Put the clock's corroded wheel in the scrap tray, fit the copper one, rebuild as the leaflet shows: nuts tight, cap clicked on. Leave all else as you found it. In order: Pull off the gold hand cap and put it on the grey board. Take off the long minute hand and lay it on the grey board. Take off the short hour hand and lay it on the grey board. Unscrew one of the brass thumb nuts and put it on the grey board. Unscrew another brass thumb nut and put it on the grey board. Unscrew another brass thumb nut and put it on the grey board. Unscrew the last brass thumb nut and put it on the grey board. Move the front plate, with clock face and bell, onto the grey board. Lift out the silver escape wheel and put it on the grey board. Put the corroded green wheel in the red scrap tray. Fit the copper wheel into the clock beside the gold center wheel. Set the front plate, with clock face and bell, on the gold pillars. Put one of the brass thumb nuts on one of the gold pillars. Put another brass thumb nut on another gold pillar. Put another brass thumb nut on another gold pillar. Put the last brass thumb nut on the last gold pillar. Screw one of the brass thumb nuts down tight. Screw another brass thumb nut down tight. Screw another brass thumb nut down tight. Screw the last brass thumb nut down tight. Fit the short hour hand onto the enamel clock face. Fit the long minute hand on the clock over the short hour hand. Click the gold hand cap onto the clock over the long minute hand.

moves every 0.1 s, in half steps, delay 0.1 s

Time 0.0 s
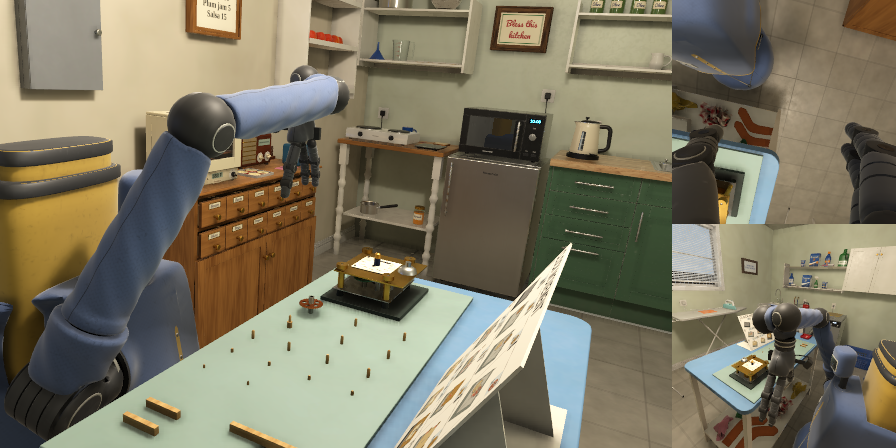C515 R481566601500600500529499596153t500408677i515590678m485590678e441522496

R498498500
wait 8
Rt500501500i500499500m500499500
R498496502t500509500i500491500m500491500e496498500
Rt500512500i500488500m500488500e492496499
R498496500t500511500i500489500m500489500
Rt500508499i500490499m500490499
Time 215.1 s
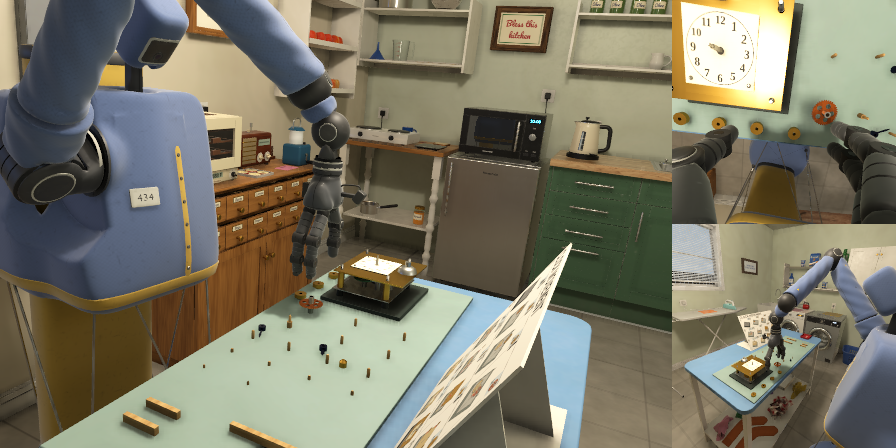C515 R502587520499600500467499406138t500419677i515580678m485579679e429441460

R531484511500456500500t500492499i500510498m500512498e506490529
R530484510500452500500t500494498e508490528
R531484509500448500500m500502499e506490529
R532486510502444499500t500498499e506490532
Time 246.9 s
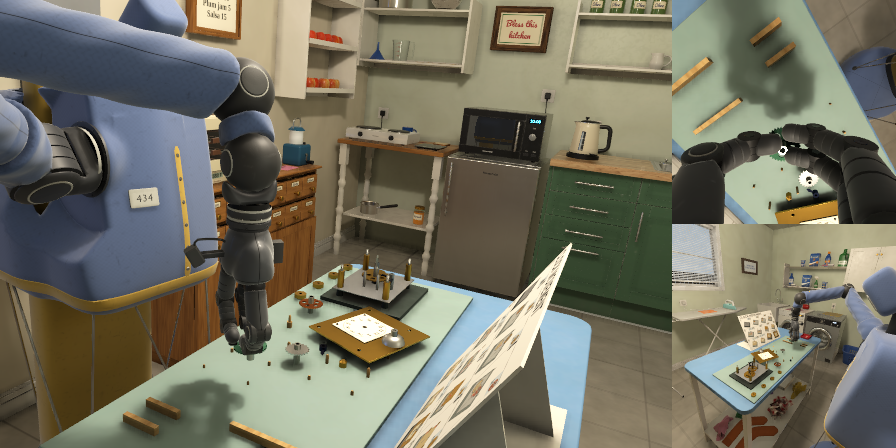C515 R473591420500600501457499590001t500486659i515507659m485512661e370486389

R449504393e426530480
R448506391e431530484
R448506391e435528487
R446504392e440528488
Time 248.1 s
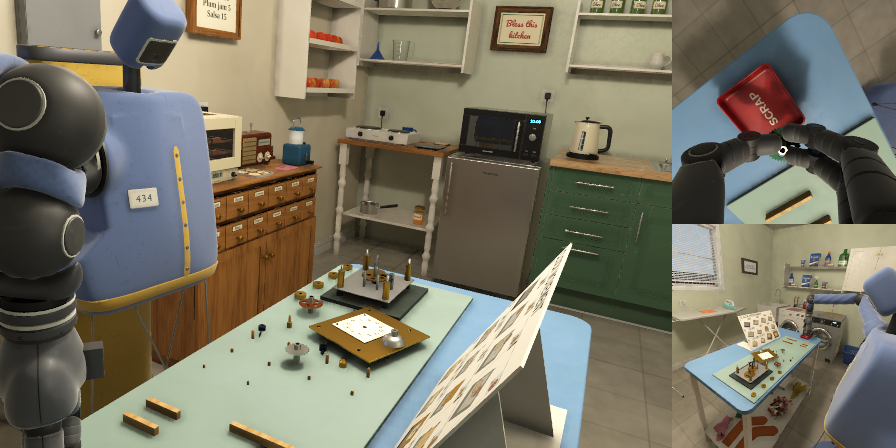C515 R441597353500600502457498590001t500486659i515507659m485512661e338498385

R484496463e496506498
R490498480
R496496493t500502499i500501500
hold
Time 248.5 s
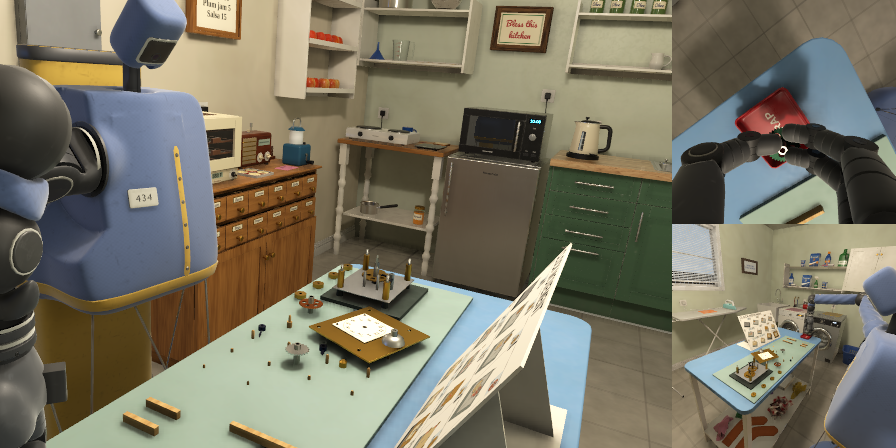C515 R438597347500600501457499590001t500486659i515507659m485512661e337498385

hold
Rm500496498
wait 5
R499494503
hold
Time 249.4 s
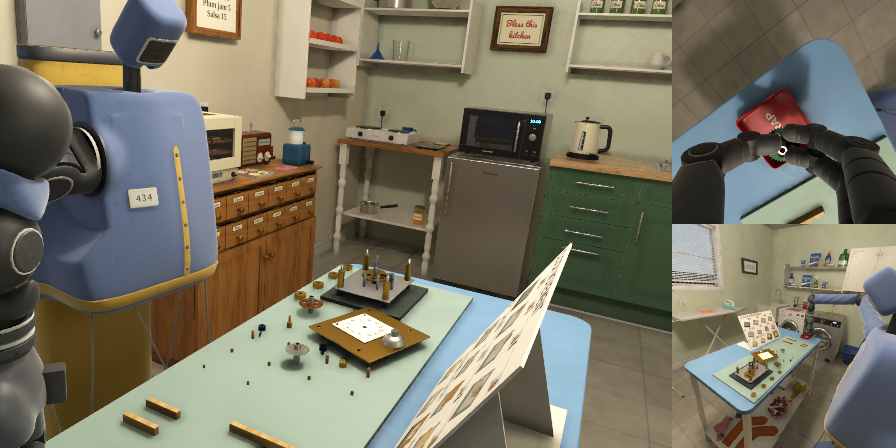C515 R438597347500600501457499590001t500486659i515508659m485511661e337498385

hold
hold
R502506499
R502518496499500498500
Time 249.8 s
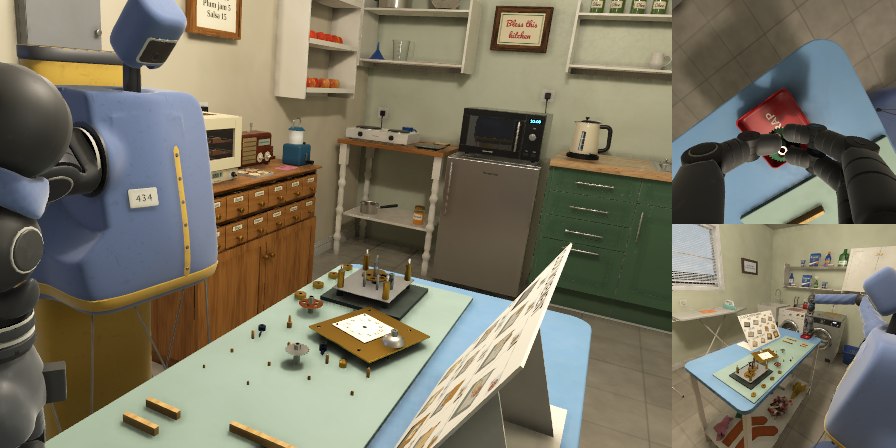C515 R438597347500600501457499590001t500486659i515508659m485511661e337498385

R501528494
R500530496
R501524497
R501514502
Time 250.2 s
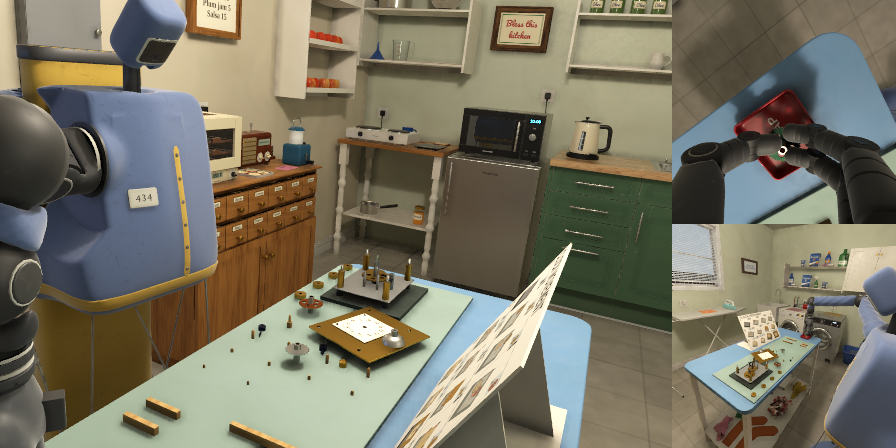C515 R438604345500600500457500590001t500486659i515508659m485511661e337501383

R499510503
R498508504
hold
R499500503
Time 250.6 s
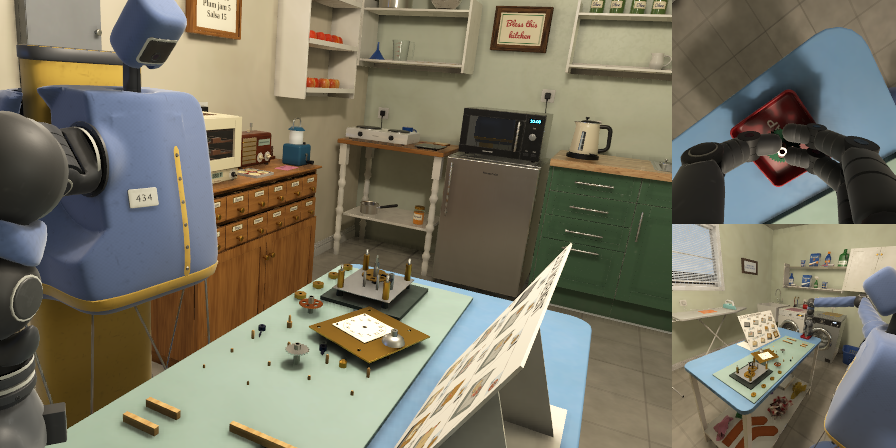C515 R438606345500600500457500591001t500486659i515508659m485511660e337503383

hold
Rm500496498
Rm500497498
Rt500501500m500499500
Rt500499500i500501500m500501500
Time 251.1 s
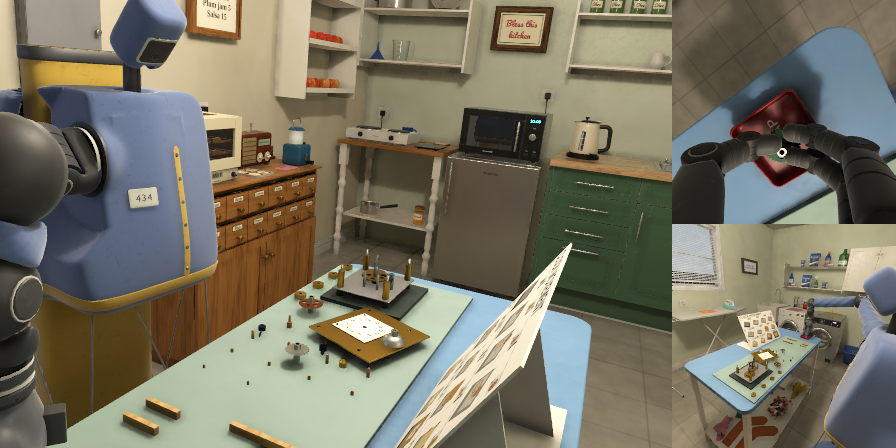C515 R439606345501600500457500591001t500486659i515508659m485511660e337503383

Rt500497500i500503500m500502500
Rt500496500i500504500m500504500
Rt500495500i500505500m500505500
Rt500490501i500511500m500511500
Rt500490501i500510501m500511500
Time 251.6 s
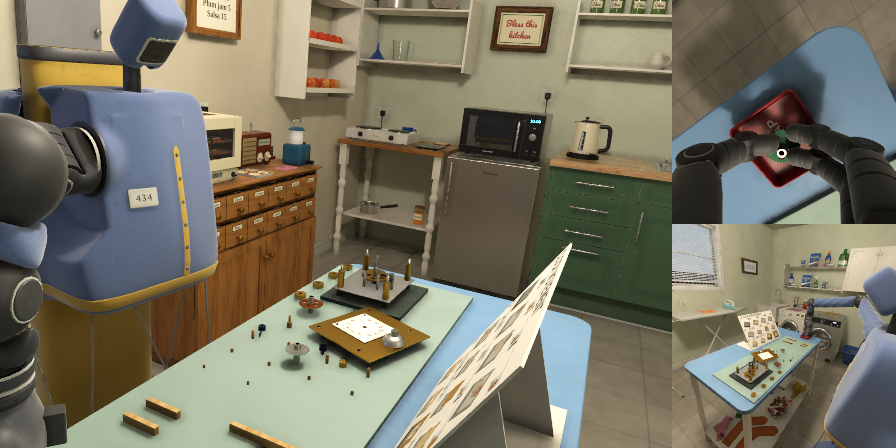C515 R438606345500600500457500590010t500482659i515512659m485515660e337503383

Rt500491501m500510500
Rt500494500
hold
R499492503t500499500i500501500m500501501
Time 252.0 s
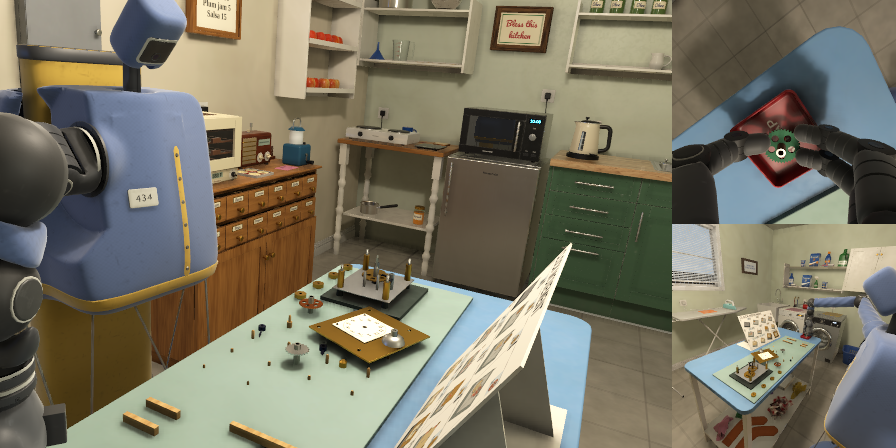C515 R438606345500600500457500590029t500472659i515521660m485525660e337503383

R499486503t500503500m500499501
R499478503t500505500i500499500m500500499e507490503
R500474504t500506499i500498499m500498499
R507476519t500505500i500498500m500495500
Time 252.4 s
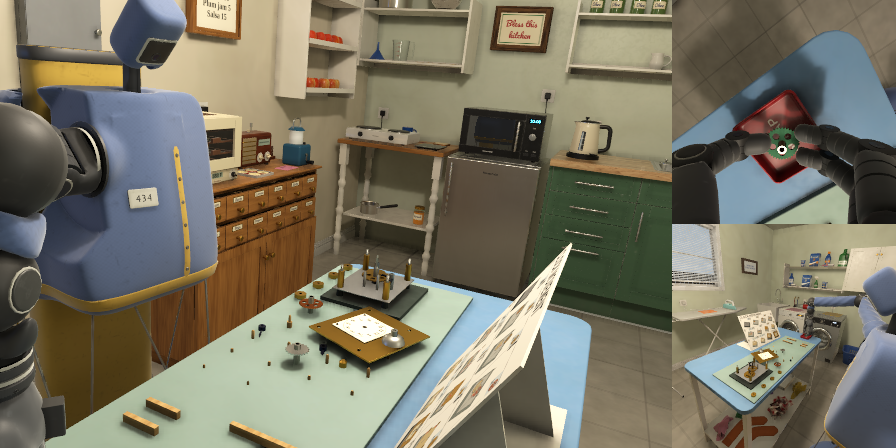C515 R438603345500600500457500590025t500476659i515520660m485525659e337501384

R512480537m500496501
R522482564m500496500
R531482587t500500499i500499500m500500499e514486503
R539482608t500502499i500498499m500499499e522480505
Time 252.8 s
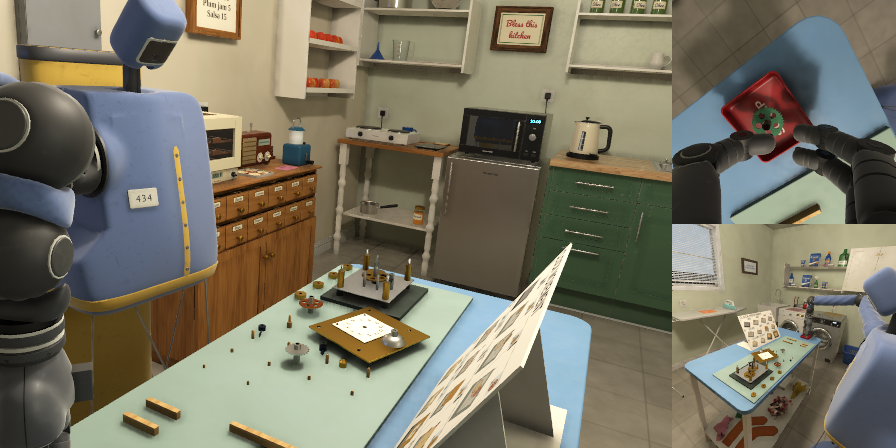C515 R443600358500600500457500591019t500479658i515519660m485521660e338498384

R543482617t500499500i500499500m500499500e528482504
R542486620t500501500i500499500m500498500e533484503
R541488621t500502500i500499500m500497500e537482503
R542490623t500500501i500501501m500499501e545480505
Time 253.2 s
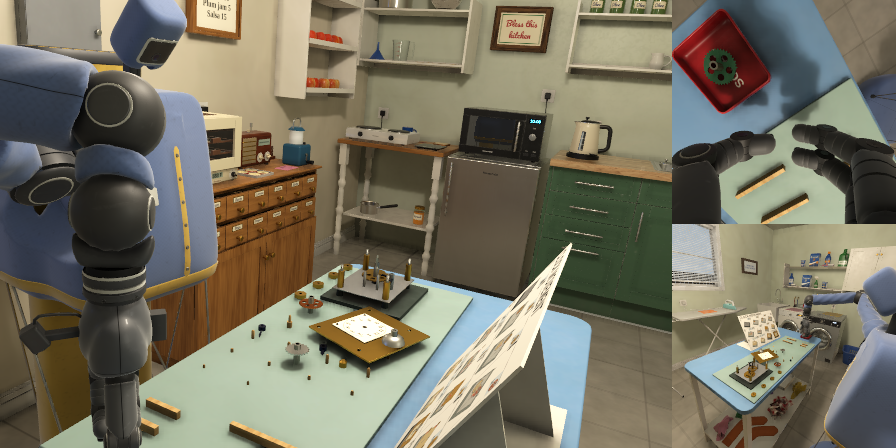C515 R451597380500600499458501591018t500479658i515518660m485520659e343494385

R544488623e551478506
R543488622e555480508
R543490622502500499500i500501500e560478509
R543492622e567478512
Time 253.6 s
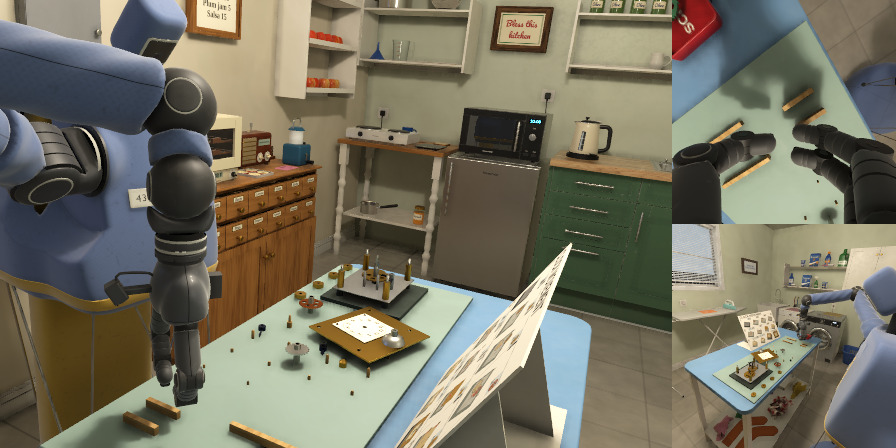C515 R461595406500600499458501591018t500479659i515519660m485519660e354488387

R544490623e573476515
R544490623e576478519
R544492623e580478523
R543494622e584480525
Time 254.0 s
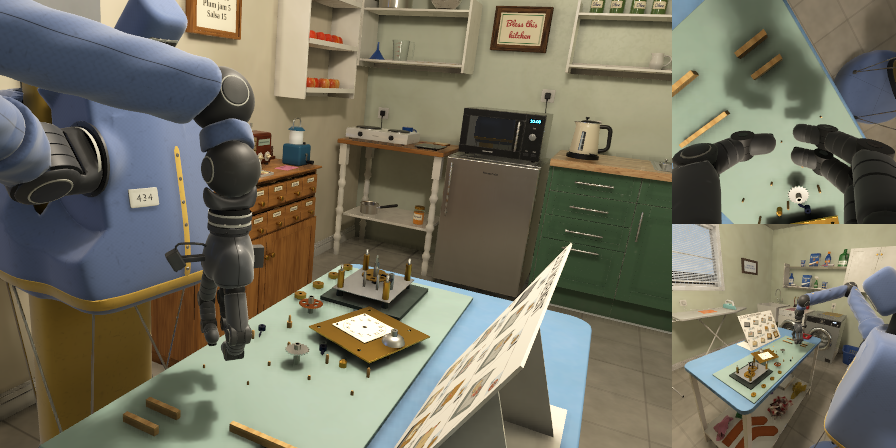C515 R472594435500600499458501591018t500479659i515519660m485519660e376479393

R543492622e587480530
R544492623e591482535
R544496623e594488537
R546496622e595488542
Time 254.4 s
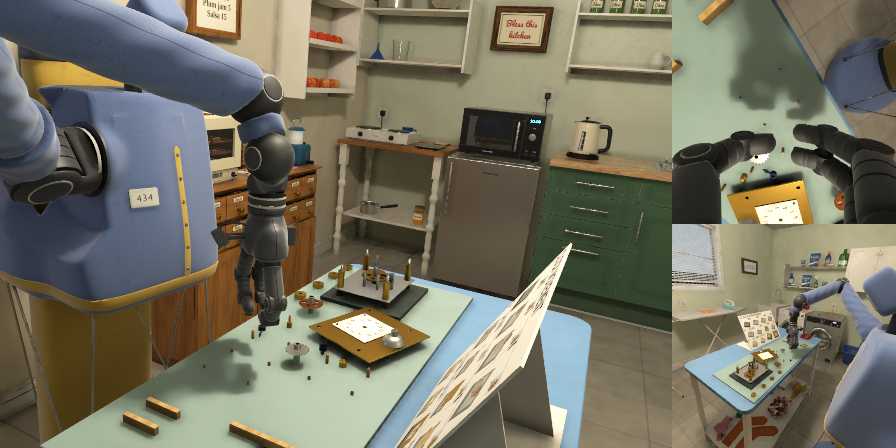C515 R480593458500600499458501591018t500479659i515519660m485519660e391475399

R545496620e594488547
R544498619e593492550
R541498614e588494553
R536500598
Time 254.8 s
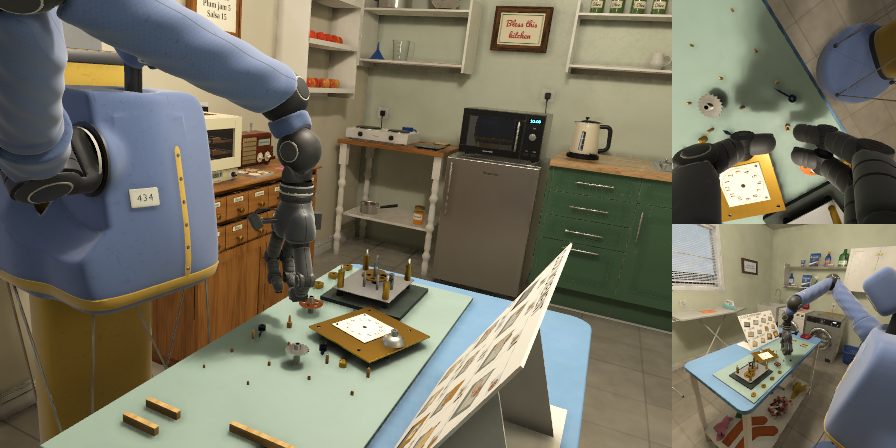C515 R489593483500600499458501591018t500479659i515519660m485519660e412471411

R528504582
R519506557
R515508538
R508514521
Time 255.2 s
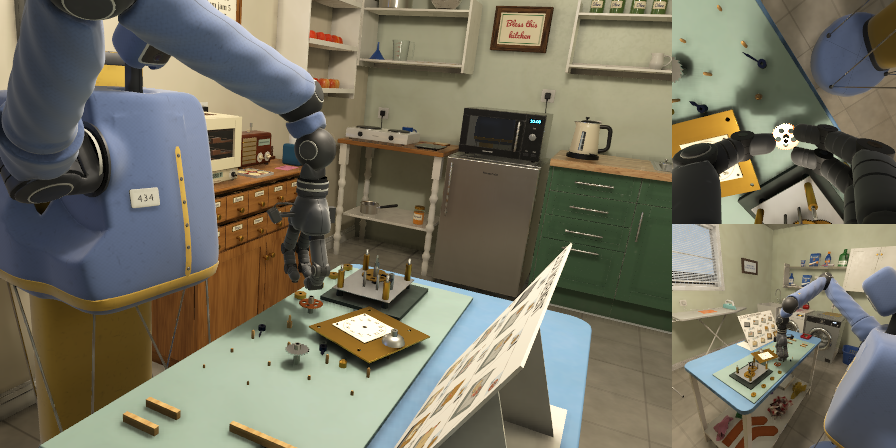C515 R495594499500600500457500591018t500479659i515519660m485519660e427470420

R501520509
R499514503500500500500
hold
hold
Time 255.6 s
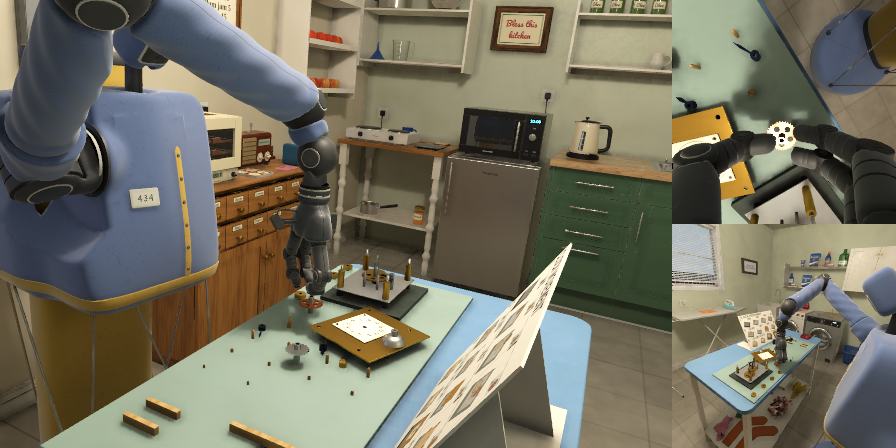C515 R496598500500600500457500591018t500479659i515519660m485519660e431473421

hold
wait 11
R499500503
hold
hold
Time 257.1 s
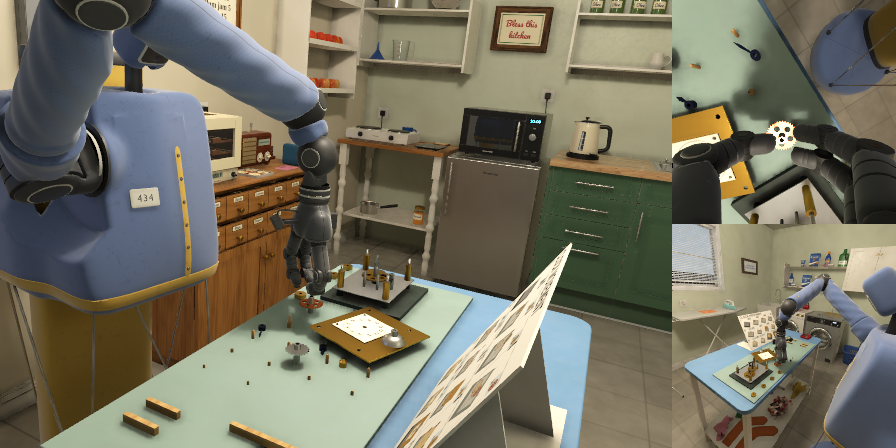C515 R496598500500600500457500590018t500479659i515519660m485519660e430473421

hold
R500504500500502500500e500502500
R500512500
R500520500
R498524501
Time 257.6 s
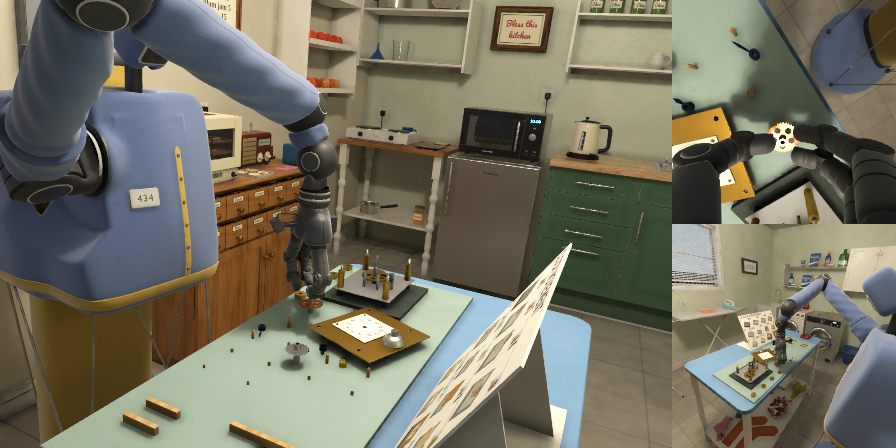C515 R496600500500600500458500591018t500479659i515519660m485519660e431473421

R499522503
R499516503
R499508503
hold
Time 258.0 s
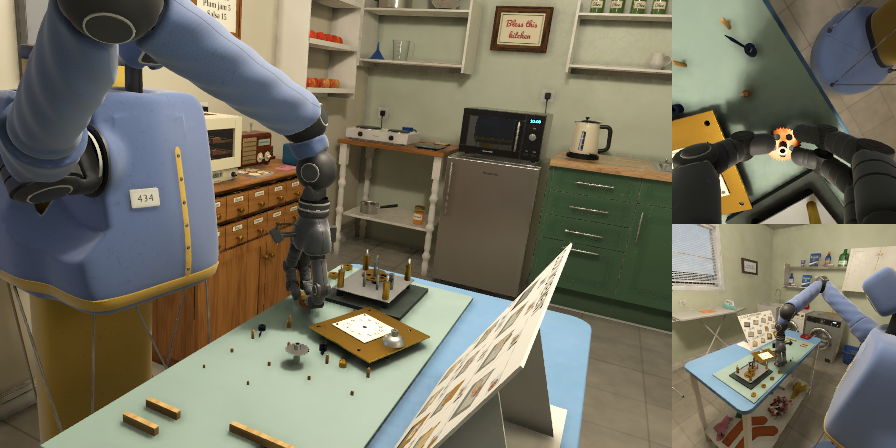C515 R496605500500600500458500591018t500479659i515519660m485519660e433476421

hold
Rt500505500i500495500m500495500
hold
Rt500505500i500495500m500495500
Rt500504500i500495500m500494500
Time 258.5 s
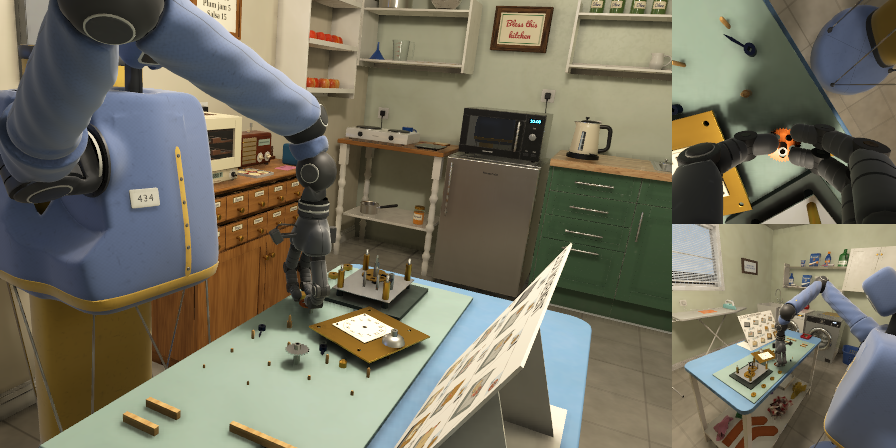C515 R496605500500600500458500591009t500484659i515515660m485515660e433476421

Rt500504500i500495500m500495500
Ri500495500m500494500
Rt500499499i500495499m500500499
Rt500501498i500499499m500498498
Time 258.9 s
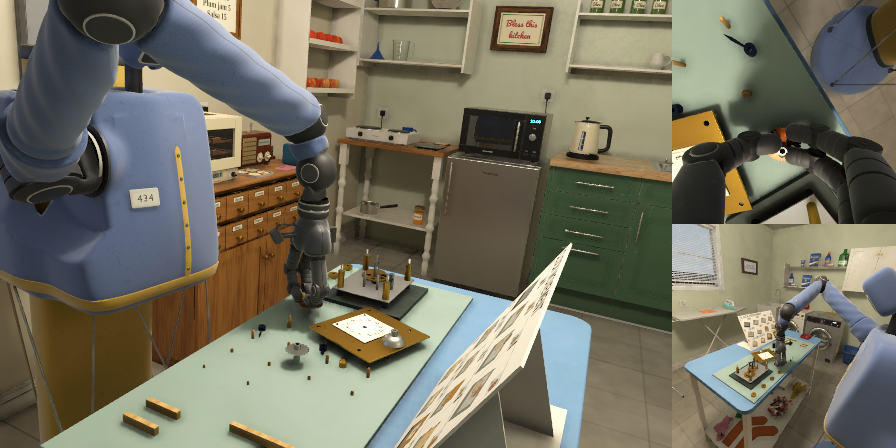C515 R496605500500600500458500591003t500486660i515510660m485512661e433476421

Rt500503498i500499499m500497498
hold
hold
Rm500496498
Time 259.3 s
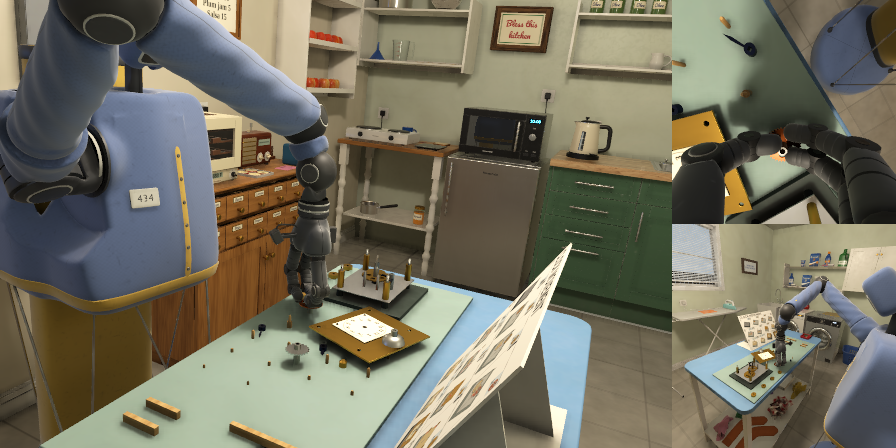C515 R496605500500600500458500591002t500486659i515509659m485512661e433476421

hold
Rt500503498
hold
R499492503
R499482503
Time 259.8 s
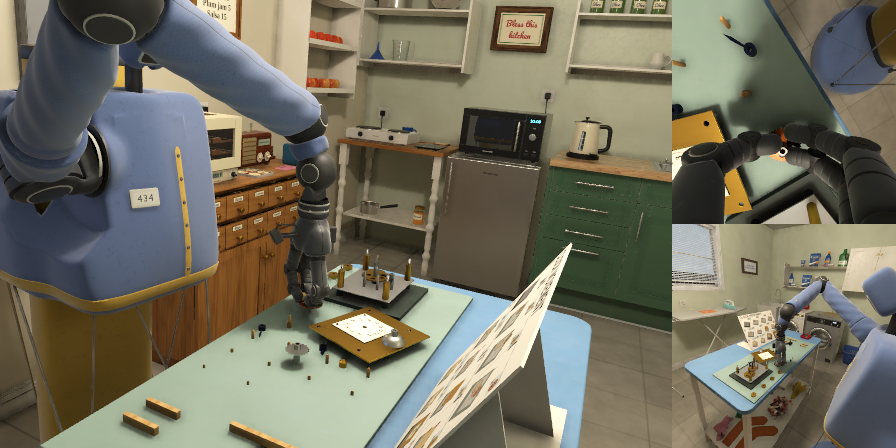C515 R496604500500600500458500591002t500486659i515509659m485512661e433476421

R499474503
R499472503
R504464507e490480506
R513452513e492472517
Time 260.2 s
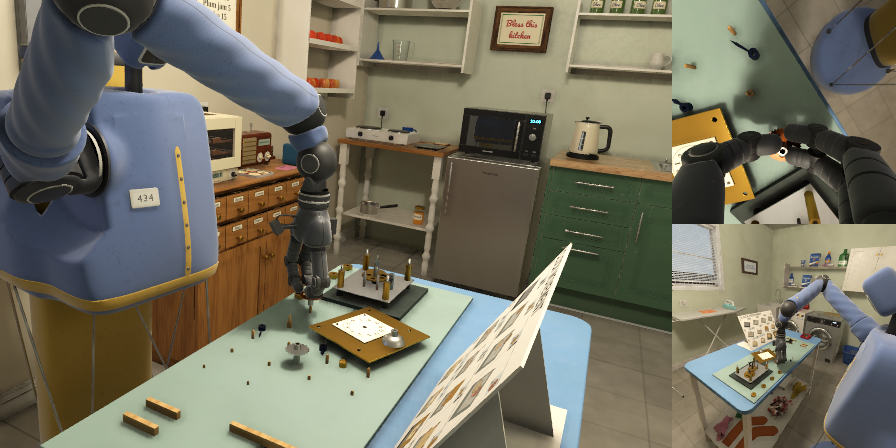C515 R496598500500600500458500591002t500486659i515509659m485512661e431473421

R534442531e509470532
R561440552e533474552
R578446564e551476570
R584458570e560484576
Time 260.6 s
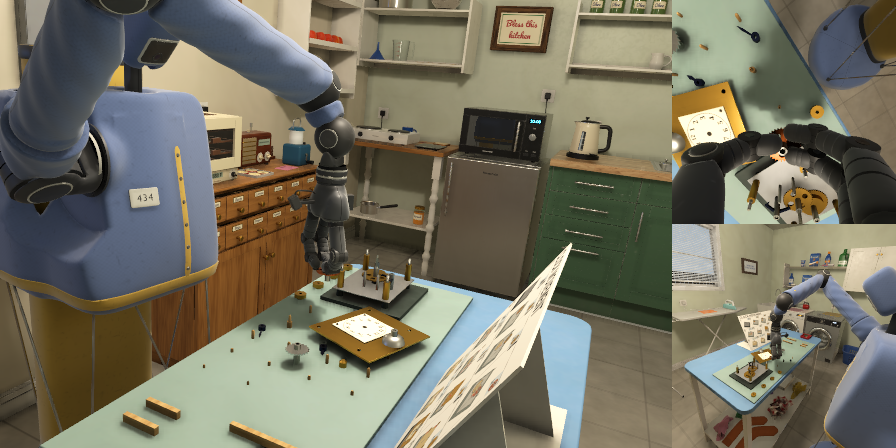C515 R505588508500600500458500591002t500486659i515509659m485512661e433467428

R577474565e559496567
R565490554e551504555
R545502538
R524510523
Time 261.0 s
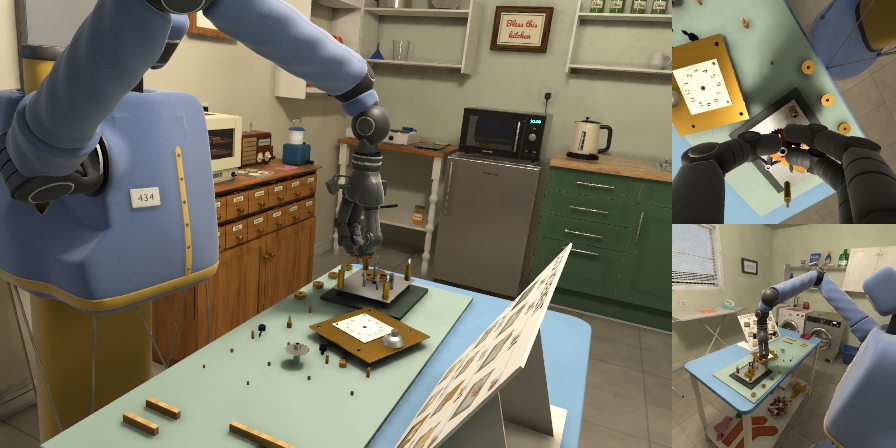C515 R521583520499600500458500591002t500486659i515509659m485512661e445465444

R509510511
hold
hold
hold
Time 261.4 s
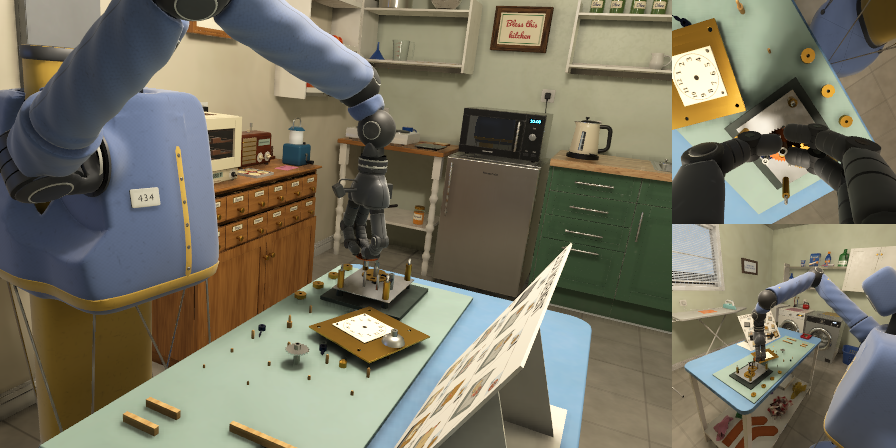C515 R523585522500600500458500591002t500486659i515509659m485512661e449466446

R499498503500498500500
hold
hold
hold
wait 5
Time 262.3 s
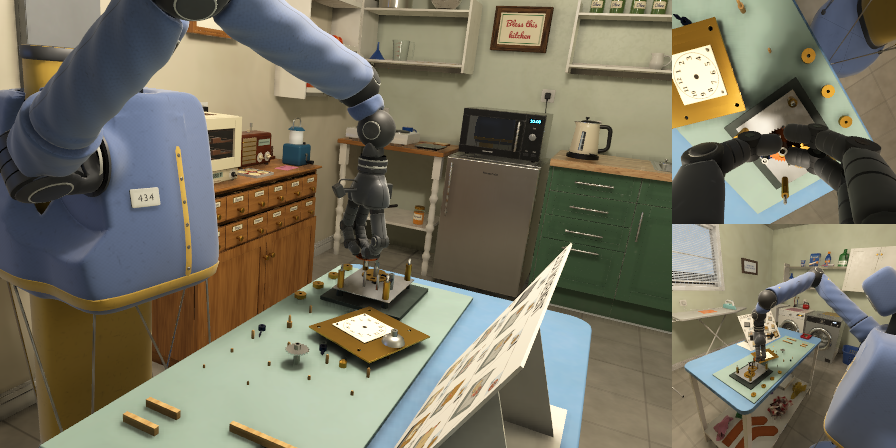C515 R523585522500600500457500590002t500486659i515509659m485512661e449466446

hold
R499502503
R499508503
R499510503
R499510503
R499510503
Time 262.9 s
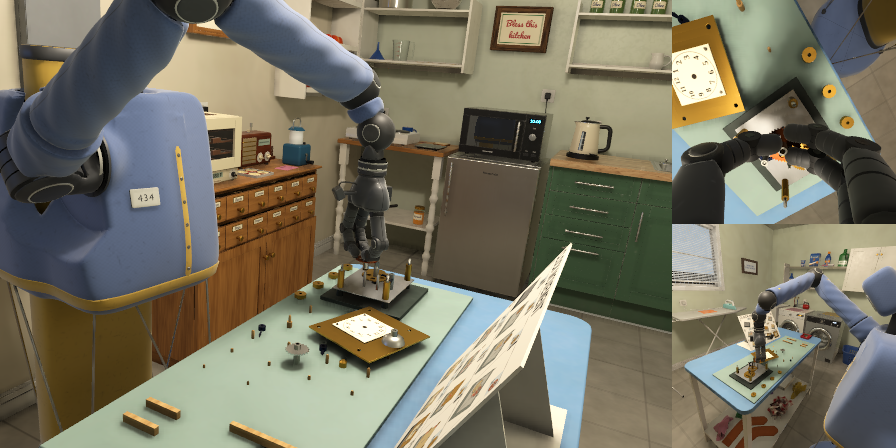C515 R523587522500600500457500590002t500486659i515509659m485512661e450467446

R499510503
R499510503
R499508503
R499504503
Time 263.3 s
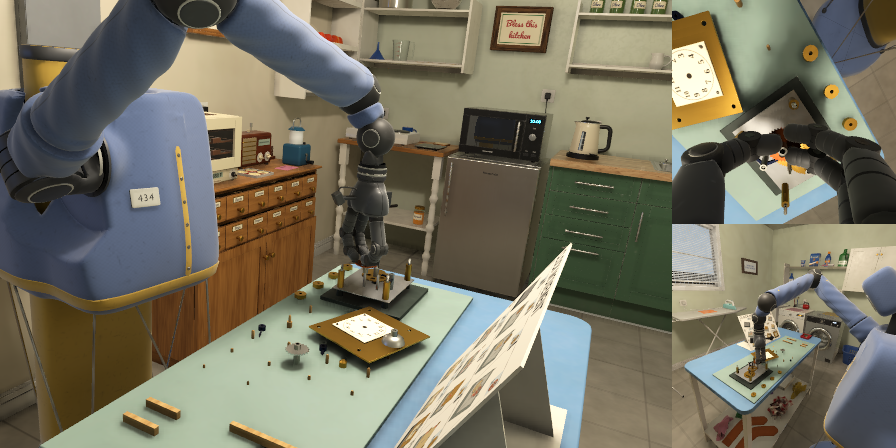C515 R523590522500600500457500590002t500486659i515509659m485512661e451469445

hold
hold
hold
R499508503
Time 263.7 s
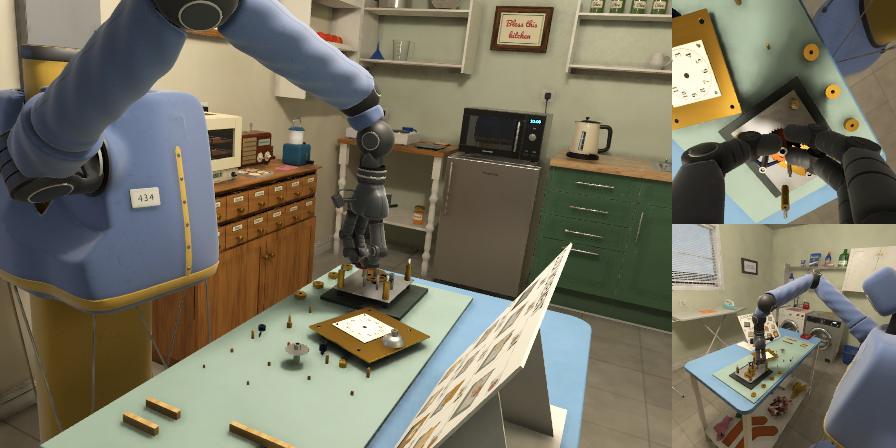C515 R523590522500600500457500590002t500486659i515509659m485512661e451469445

R499520503
R499524503t500502499m500495497
R498522504
R498518504
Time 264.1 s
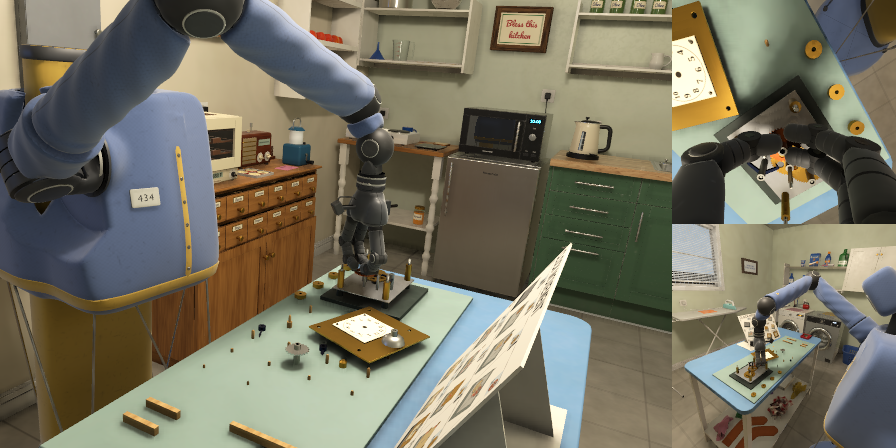C515 R523595522500600500457500590002t500486659i515509659m485512660e453472445

R499512503m500495498
R499504503m500496498
R499500503t500501499
hold
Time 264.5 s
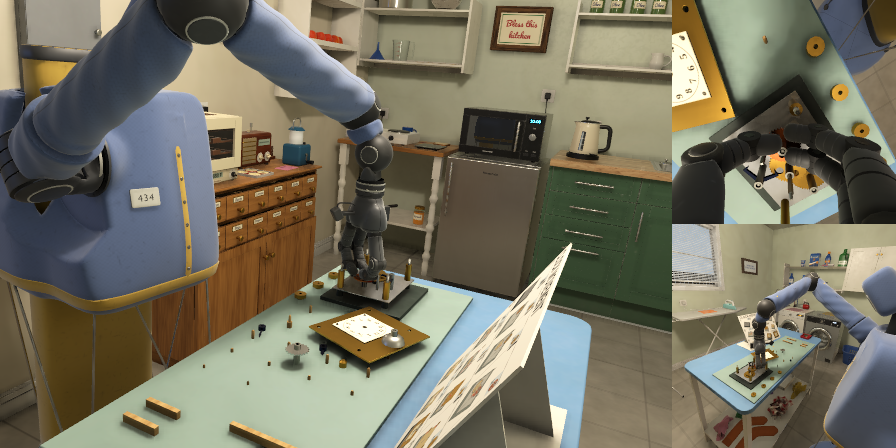C515 R523597522500600500457500590002t500486659i515509659m485512660e454474444

hold
Rt500501500m500498499
Rt500501500m500500501
Rt500499500i500502500m500502500
Rt500497500i500503500m500503500
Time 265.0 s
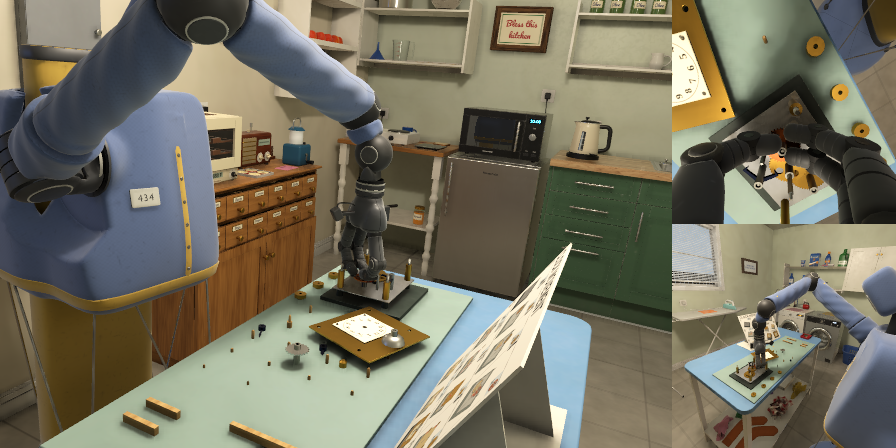C515 R523597522500600500457500590002t500486659i515509659m485512661e454474444

Rt500495500i500505500m500504499
Rt500492500i500510500m500508500
Rt500495500
Ri500507501
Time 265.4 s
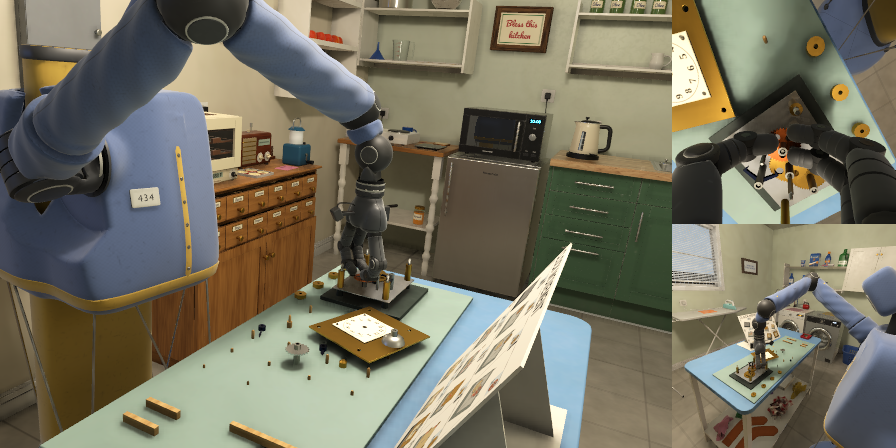C515 R523597522500600500457500590015t500479659i515516659m485518660e454474444

hold
hold
R499494503
R499486503e497490507
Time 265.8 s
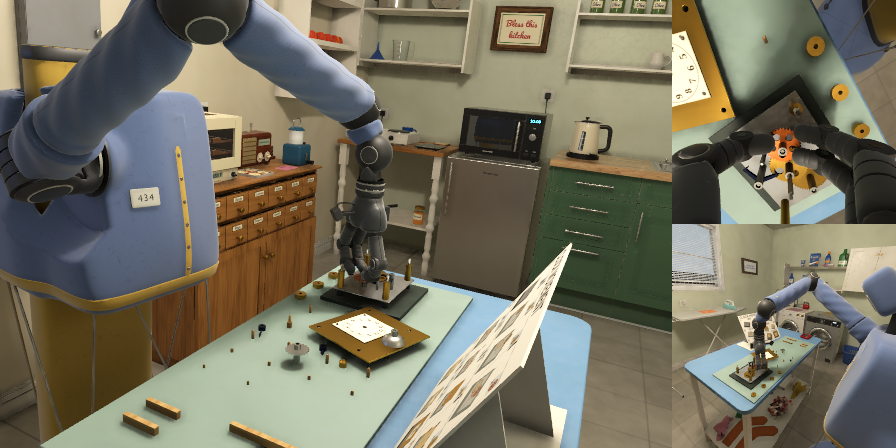C515 R523597522500600500457500590020t500478659i515520660m485521661e454474444

R499476503
R499466503
R496460493t500501500i500499500m500499500
R492456479498498501500
